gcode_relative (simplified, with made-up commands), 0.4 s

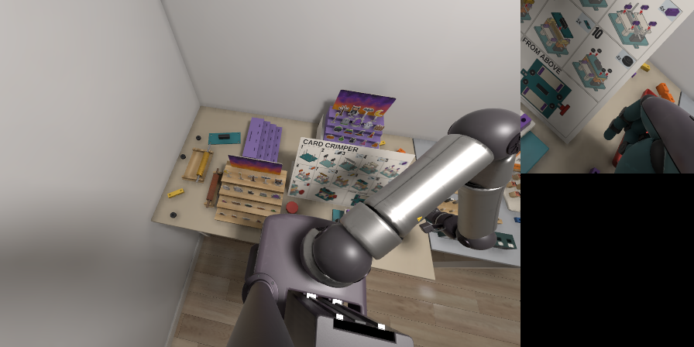R 297 -357 109, -2 8 -100, 98 21 0, 27, tips 15 18 124, 15 76 126, 6 43 74, -10 40 66, -21 39 59. Base. Camera 2 163 880, 42 8 -90, 19 -98 0

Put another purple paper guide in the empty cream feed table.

G91 G1 X2.2 Y-10.6 Z-18.9 A-1.1 B-0.6 C0.8 S27.2
